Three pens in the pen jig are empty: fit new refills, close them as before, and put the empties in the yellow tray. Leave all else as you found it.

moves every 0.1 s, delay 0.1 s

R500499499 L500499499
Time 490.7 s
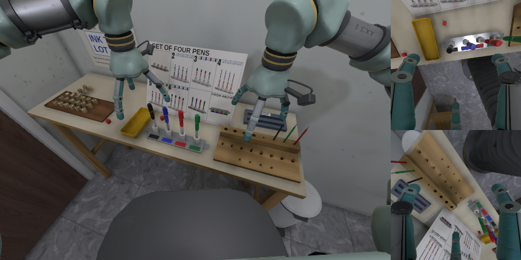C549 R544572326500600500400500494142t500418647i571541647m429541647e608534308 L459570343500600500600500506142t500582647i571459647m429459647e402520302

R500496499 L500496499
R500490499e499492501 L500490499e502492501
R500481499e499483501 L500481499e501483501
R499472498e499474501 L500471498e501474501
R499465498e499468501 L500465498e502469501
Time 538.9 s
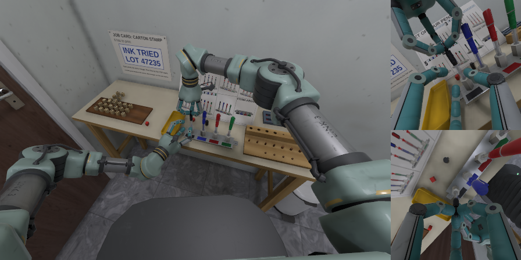C549 R494619376500600500501500400007t500489632i510506632m490506632e546553328 L486632367553500585585500447037t500526646i523487646m477487647e398596300

R501499499500421500500
R501499499500421500500
R501499499500421500500
R501499498500422500500
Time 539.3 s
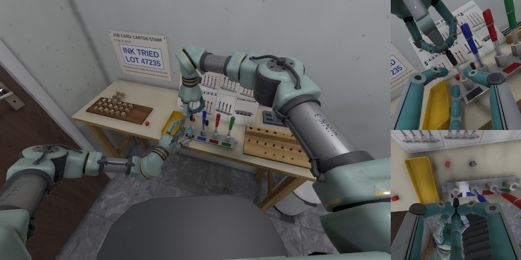C549 R494619376500600500576500435007t500489632i510506632m490506632e545551328 L486632367553500585585500447037t500526646i523487646m477487647e398596300

R502499498500422500500
R501498498500421500500
R502498498500421500500
R501498498500421500500
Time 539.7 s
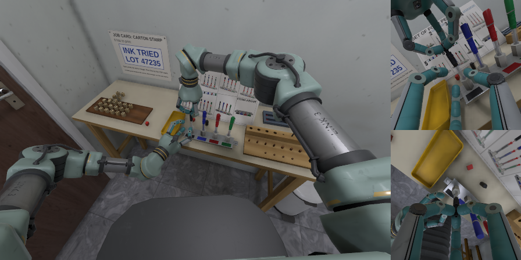C549 R494619376500600500599500513007t500489632i510505632m490506632e544549328 L487632367553500585585500447037t500526646i523487646m477487647e398596300

R501499498500425500500
R501499499500441501500i485493488m513490488
R501497499500461500500
R501490499500480500500
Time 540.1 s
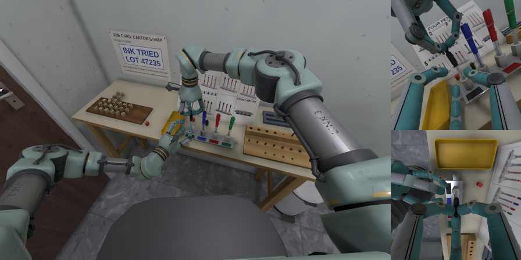C549 R494619376500600500563500578007t500489632i510506632m490506632e544548328 L487632367553500585585500447037t500526646i523487646m477487647e398596300

R501483499500491500500
R501477498
R501477498
R502482498
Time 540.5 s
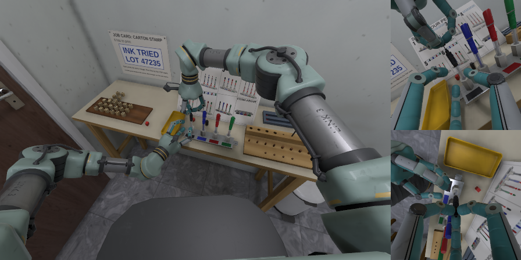C549 R494614376500600500553500585007t500489632i510506632m490506632e544544327 L487632367553500585585500447037t500526646i523487646m477487647e398596300

hold
hold
hold
hold
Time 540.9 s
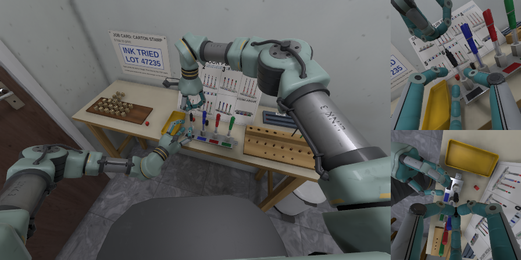C549 R494611376500600500553500585007t500489632i510506632m490506632e544543327 L487632367553500585585500447037t500526646i523487646m477487647e398596300

R506488490500507500500
R513480479500515500500
R526482465501525500500e549486498
R539494453500531500500e564494497
R553505450500535501500
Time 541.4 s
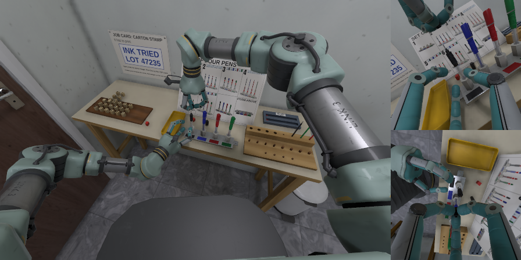C548 R497601368501600500566499575007t500489632i510506632m490506632e556533325 L486626366553500585585500447037t500526646i523487646m477487647e398590297

R563512452500537501500
R569515457500539501500
R572516461499539500500
R574516465499540500500
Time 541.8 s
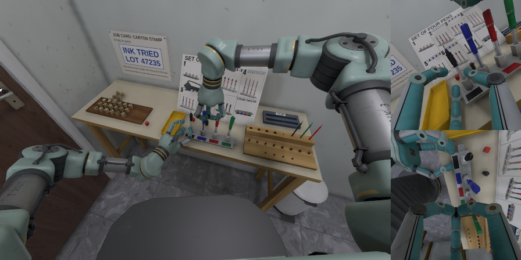C548 R517606361500600501590500543007t500489632i510506632m490506632e582536327 L486628373553500585585500447037t500526646i523487646m477487647e397592305

R576516468499539500500i485494489
R578517476499539500500
R578518485499539500500
R568530495499539500500
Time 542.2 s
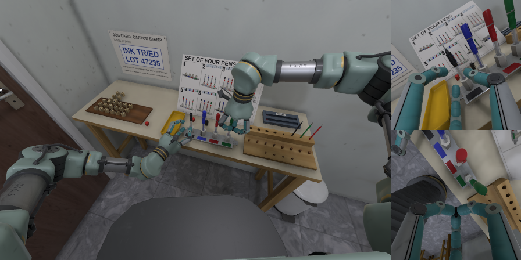C548 R540612352499600501600501502007t500489632i510506632m490506632e604541316 L486628373553500585585500447037t500526646i523487646m477487647e397592305

R554545503500538500500
R535561505500532499500
R519569504500525499500
R508564501500515499500
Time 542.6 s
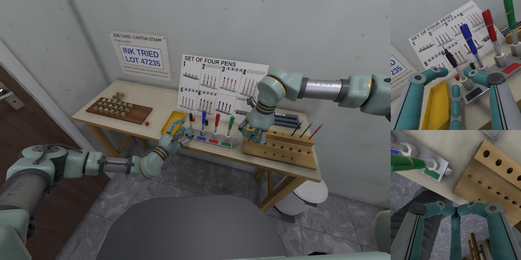C548 R557626353499600500593501463007t500489632i510506632m490506632e611552311 L486628373553500585585500447037t500526646i523487646m477487647e396592306

R502552499500508500500
R500536498
R499524498
R499514499
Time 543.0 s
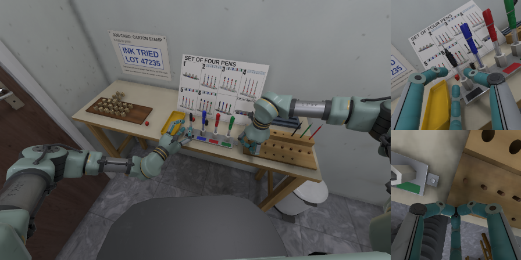C548 R558643353500600500589500454007t500489632i510506632m490506632e610560311 L486628373553500585585500447037t500526646i523487646m477487647e397592305

hold
hold
hold
R500499499
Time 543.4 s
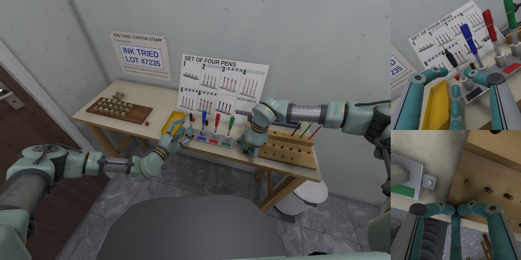C548 R558645353500600500589500454007t500489632i510506632m490506632e610562312 L486628373553500585585500447037t500526646i523487646m477487647e397592306

hold
hold
hold
Rt500509493i487494490m513491488
Rt500504497i494497496m506496495
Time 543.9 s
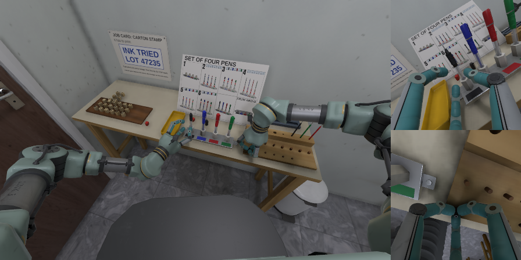C548 R558645353500600500589500454007t500489632i510506632m490506632e610561312 L486628373553500585585500447037t500526646i523487646m477487647e397592306

Rt500499500i500500501m500500501
Rt500498500i501501500m499501500
Rt500497500i503502500m497502500
Rt500497500
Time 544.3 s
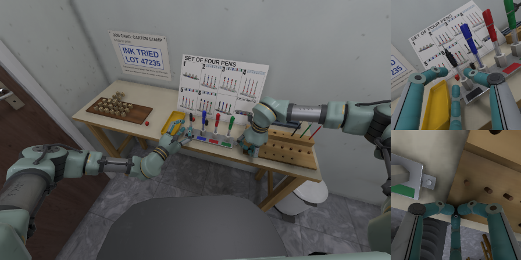C548 R558645353500600500589500454010t500487632i511507632m488507632e610561312 L486628373553500585585500447037t500526646i523487646m477487647e397592306

Rt500498500i502501500
R499498499
Rt500499500
R499486499i501500500
R499470499t500500501i500499501m501500501
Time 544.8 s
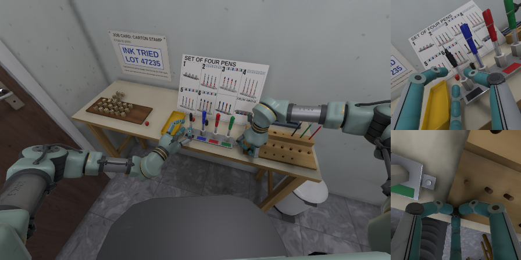C548 R558645353500600500589500454015t500485632i513508632m486508632e610561312 L486628373553500585585500447037t500526646i523487646m477487647e397592305

R499449499501504500500t500502500i498499499m502499499
R498433498500510500500t500501500i499500500m501500500
R487428495500518500500
R472431490500526500500
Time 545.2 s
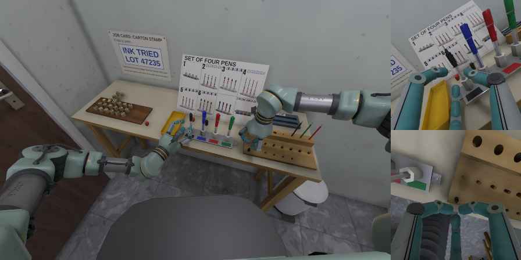C548 R557627353499600501585501447013t500486632i512507632m488507632e612552310 L486628373553500585585500447037t500526646i523487646m477487647e397592305

R452445492499532500500
R436460498499535499500
R426473508499537500500
R422479517500537500500
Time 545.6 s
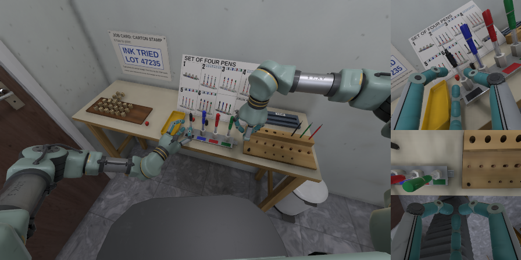C548 R540613352500600500561500421013t500486632i512507632m488508632e602546318 L486628373553500585585500447037t500526646i523487646m477487647e397592306

R422482524500537500500
R423482528500537500500
R425482533500537500500
R427482537500537500500
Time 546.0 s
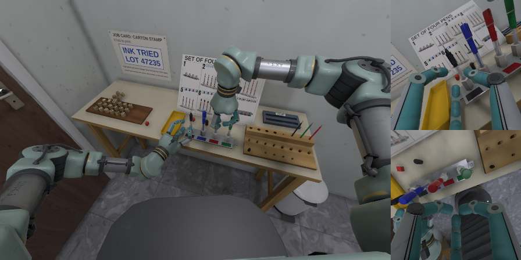C548 R516607361500600500525500403013t500486632i512507632m488508632e579545329 L486628373553500585585500447037t500526646i523487646m477487647e397592305

R435485543501536500500
R444489548501534500500
R457499546501531501500
R472516536501526501500
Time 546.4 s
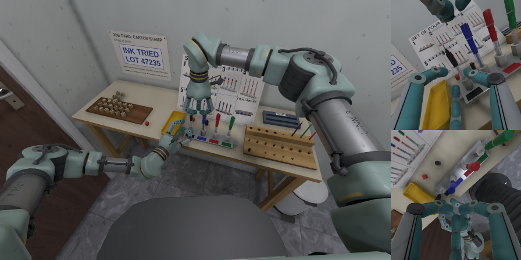C548 R497602369500600499488499401013t500486632i512507632m488508632e554542327 L486626366553500585585500447037t500526646i523487646m477487647e397590298

R485529522501519500500
R495533511501511500500
R499527504
hold
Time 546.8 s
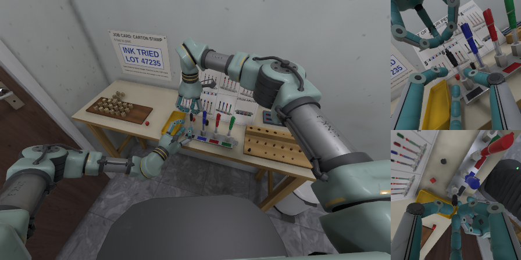C548 R493611375500600499472499404013t500486632i512507632m488508632e545549327 L486626366553500585585500447037t500526646i523487646m477487647e397590298

Rt500504500i496497500m504497500
hold
Rt500504500
Rt500504500i496498500m504498500
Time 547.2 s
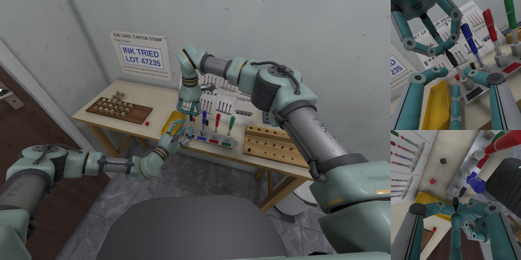C548 R493613375500600500471500404005t500490632i509505632m491505632e545550327 L486626366553500585585500447037t500526646i523487646m477487647e397590298

Rt500504500i496498500m504498500
Rt500504500i496498500m504498500
Rt500500499i499499499m501499499
Rt500502498i497498497m504498497
Rt500504496i494496494m506496494
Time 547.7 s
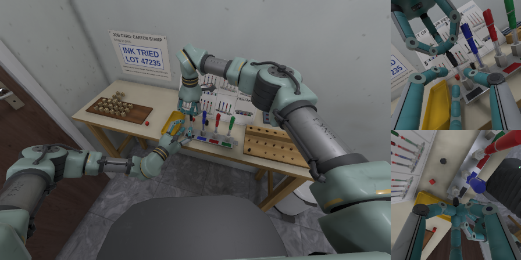C548 R493613375500600500471500404000t500492633i507504633m493504633e545550327 L486626366553500585585500447037t500526646i523487646m477487647e397590298

Ri493496494m507496494
Rt500505497
Rt500504498i492497495
hold
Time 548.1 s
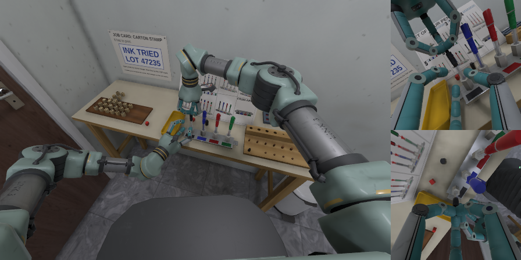C548 R493613375500600500471500404000t500493631i507503632m493504632e545550327 L486626366553500585585500447037t500526646i523487646m477487647e397590298

R501495498m507496495 Lt500495500i496501500m505503500
R501487498
R501474498 L501491498i496502500
R501459498 L501476498i499501500m502501499
